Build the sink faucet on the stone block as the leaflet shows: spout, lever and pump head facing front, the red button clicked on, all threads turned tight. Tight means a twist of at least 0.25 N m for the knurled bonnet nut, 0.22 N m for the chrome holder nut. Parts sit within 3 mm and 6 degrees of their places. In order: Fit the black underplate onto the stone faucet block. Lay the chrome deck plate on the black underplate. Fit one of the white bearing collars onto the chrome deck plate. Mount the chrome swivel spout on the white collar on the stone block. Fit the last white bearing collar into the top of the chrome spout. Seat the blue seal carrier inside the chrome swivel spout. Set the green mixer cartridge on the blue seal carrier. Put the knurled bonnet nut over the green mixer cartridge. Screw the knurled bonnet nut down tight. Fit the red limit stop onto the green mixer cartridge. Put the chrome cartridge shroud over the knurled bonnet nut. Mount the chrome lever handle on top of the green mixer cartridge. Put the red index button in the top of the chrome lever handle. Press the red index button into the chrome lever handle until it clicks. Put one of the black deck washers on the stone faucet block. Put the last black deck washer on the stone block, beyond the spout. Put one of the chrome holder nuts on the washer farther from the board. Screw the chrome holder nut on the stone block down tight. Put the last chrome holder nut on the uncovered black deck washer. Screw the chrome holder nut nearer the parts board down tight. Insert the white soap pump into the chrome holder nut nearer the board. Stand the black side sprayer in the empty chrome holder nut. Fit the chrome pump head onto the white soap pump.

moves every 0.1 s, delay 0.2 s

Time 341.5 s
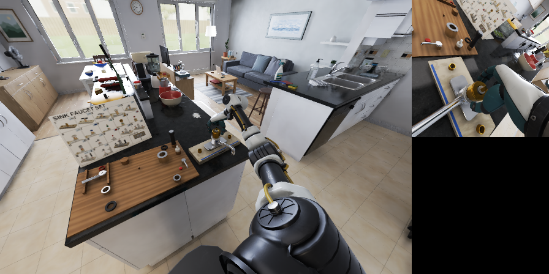C539 R513623419500600500406500533058t515510624i524583625m506583625r490540566l479539559e550591336 E458538

R500498498500500500500
R500498498
Rt500505500i500495500m500495500
hold
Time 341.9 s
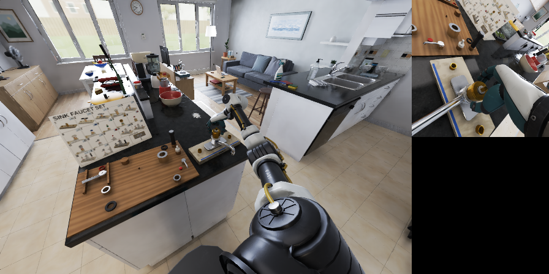C539 R513623419500600500405500532058t515510624i524583625m506583625r490540566l479539559e548590337 E458538

Rt500505500i500495500m500495500
Rt500504500i500495500m500495500
Rt500504500i500495500m500495500
Rt500499500i500495500m500495500
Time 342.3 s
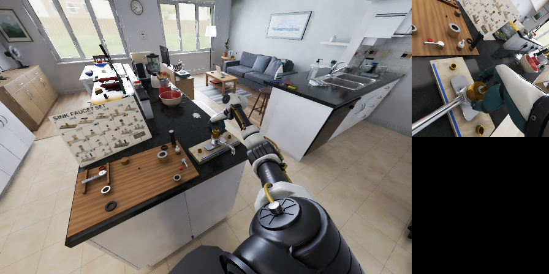C539 R513623419500600500405500532047t515515624i524577625m506577625r490540566l479539559e548590337 E458538

Ri500499500m500498500
Rt500508499i499496499m500497499
Rt501520497i499491498m500492497r500500497l500500498
Rt502530493i499486497m500487495l501500497
R500498498500505500500i499486497m500487496r500500497
R500498499500518500500t502529493i498484497m500486496r500500497l501501498
